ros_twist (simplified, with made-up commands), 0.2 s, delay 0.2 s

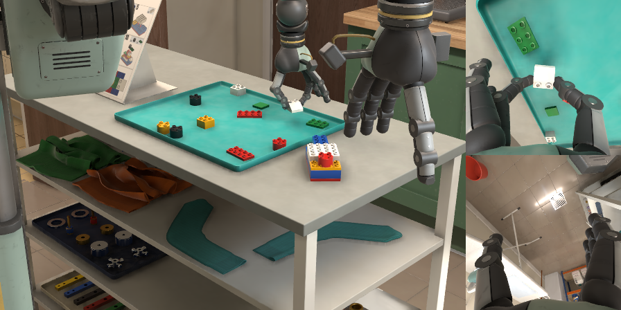R 383 -550 345, 0 0 -100, 0 100 0, 126, tips 0 -75 145, 23 74 147, 0 74 147, -23 74 147. L 623 383 55, 5 1 -100, -99 -12 -5, 26, tips 0 23 144, 23 -82 143, 0 -21 146, -23 -85 142. Base. Camera -42 -1297 702, 26 88 -40, 96 -29 -1

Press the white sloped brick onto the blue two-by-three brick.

right_twist: {linear: {x: -0.001, y: -0.002, z: -0.001}, angular: {x: 0.00, y: 0.00, z: 0.00}}
right_gripper: {position: 0.126}
right_thumb: {thumb_x: 0.000, thumb_y: 0.000, thumb_z: 0.000}
right_index: {index_x: 0.000, index_y: 0.000, index_z: 0.000}
right_middle: {middle_x: 0.000, middle_y: 0.000, middle_z: 0.000}
right_ring: {ring_x: 0.000, ring_y: 0.000, ring_z: 0.000}
left_twist: {linear: {x: -0.003, y: -0.070, z: 0.020}, angular: {x: -0.03, y: 0.01, z: -1.18}}
left_gripper: {position: 0.011}
left_thumb: {thumb_x: 0.000, thumb_y: 0.000, thumb_z: 0.000}
left_index: {index_x: 0.000, index_y: 0.000, index_z: 0.000}
left_middle: {middle_x: 0.000, middle_y: 0.000, middle_z: 0.000}
left_ring: {ring_x: 0.000, ring_y: 0.007, ring_z: 0.003}
cmd_vel: {linear: {x: 0.000, y: 0.000}, angular: {z: 0.00}}
